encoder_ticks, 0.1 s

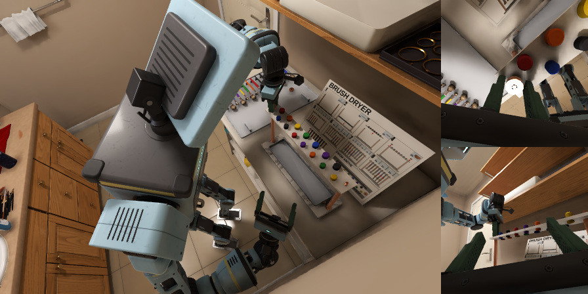R joints 19 29 -35 103 -9 58 -142, 356 -75 196, 18 71 68, 93 -35 13, 99. L joints 113 68 -80 133 102 -100 -135, 338 285 268, 0 0 -100, -36 -93 0, 30. Torso joints 475. Base. Camera 339 -307 906, -24 51 -82, 97 14 -20
2259,2375,1647,3225,1948,2704,432,99,3338,2818,1139,3557,3212,910,513,30,475,0,0,2048

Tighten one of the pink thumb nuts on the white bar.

2259,2375,1647,3225,1948,2704,432,100,3338,2818,1139,3558,3212,910,515,30,475,0,0,2048
